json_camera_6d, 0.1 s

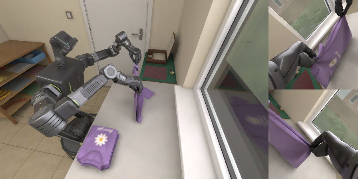R 19 4 732, 27 67 69, 93 -37 -1, 0, tips 14 39 124, 21 49 125, 5 51 127, -12 46 122, -27 49 110. L 15 -210 954, 21 83 52, -78 -18 60, 0, tips 18 -38 124, 22 -52 126, 7 -48 124, -12 -47 122, -28 -49 109. Base. Camera 749, 1 -75 -66
{"right": {"position": [0.019, 0.004, 0.732], "rotation": [-0.247, -0.641, 0.726, 0.931, -0.365, -0.006], "gripper": 0.000, "thumb": [0.014, 0.039, 0.124], "index": [0.021, 0.049, 0.125], "middle": [0.005, 0.051, 0.127], "ring": [-0.012, 0.046, 0.122], "little": [-0.027, 0.049, 0.110]}, "left": {"position": [0.015, -0.210, 0.954], "rotation": [-0.591, 0.529, -0.609, -0.780, -0.182, 0.599], "gripper": 0.000, "thumb": [0.018, -0.038, 0.124], "index": [0.022, -0.052, 0.126], "middle": [0.007, -0.048, 0.124], "ring": [-0.012, -0.047, 0.122], "little": [-0.028, -0.049, 0.109]}, "base": [0.000, 0.000, 0.000]}

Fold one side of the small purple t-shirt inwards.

{"right": {"position": [0.003, 0.018, 0.739], "rotation": [-0.247, -0.640, 0.727, 0.941, -0.336, 0.023], "gripper": 0.000, "thumb": [0.022, 0.084, 0.097], "index": [0.018, 0.023, 0.110], "middle": [0.005, 0.035, 0.118], "ring": [-0.012, 0.046, 0.122], "little": [-0.027, 0.049, 0.110]}, "left": {"position": [0.005, -0.199, 0.957], "rotation": [-0.576, 0.534, -0.619, -0.796, -0.194, 0.573], "gripper": 0.000, "thumb": [0.022, -0.081, 0.098], "index": [0.018, -0.024, 0.112], "middle": [0.005, -0.037, 0.118], "ring": [-0.012, -0.047, 0.122], "little": [-0.028, -0.049, 0.109]}, "base": [0.000, 0.000, 0.001]}
